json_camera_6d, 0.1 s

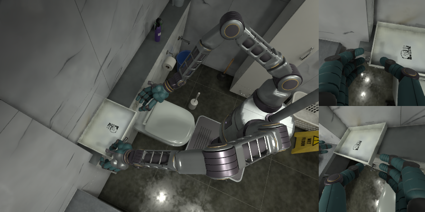R -129 -11 1420, -76 49 42, -3 -68 73, 54, tips 0 -44 231, 37 39 234, 0 39 234, -37 39 234. L -322 319 1244, -66 14 74, 24 -89 39, 55, tips 0 44 231, 37 -39 234, 0 -39 234, -37 -39 234. Camera 2305, 5 -39 -92
{"right": {"position": [-0.129, -0.011, 1.420], "rotation": [-0.644, -0.548, -0.533, -0.030, -0.679, 0.734], "gripper": 0.054, "thumb": [0.000, -0.044, 0.231], "index": [0.037, 0.039, 0.234], "middle": [0.000, 0.039, 0.234], "ring": [-0.037, 0.039, 0.234]}, "left": {"position": [-0.322, 0.319, 1.244], "rotation": [-0.714, -0.435, -0.549, 0.244, -0.889, 0.387], "gripper": 0.055, "thumb": [0.000, 0.044, 0.231], "index": [0.037, -0.039, 0.234], "middle": [0.000, -0.039, 0.234], "ring": [-0.037, -0.039, 0.234]}}

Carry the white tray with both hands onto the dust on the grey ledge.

{"right": {"position": [-0.134, -0.008, 1.419], "rotation": [-0.641, -0.552, -0.534, -0.029, -0.677, 0.735], "gripper": 0.057, "thumb": [0.000, -0.044, 0.232], "index": [0.037, 0.041, 0.235], "middle": [0.000, 0.041, 0.235], "ring": [-0.037, 0.041, 0.235]}, "left": {"position": [-0.325, 0.317, 1.247], "rotation": [-0.709, -0.436, -0.555, 0.242, -0.889, 0.389], "gripper": 0.051, "thumb": [0.000, 0.043, 0.231], "index": [0.037, -0.041, 0.234], "middle": [0.000, -0.041, 0.234], "ring": [-0.037, -0.041, 0.234]}}
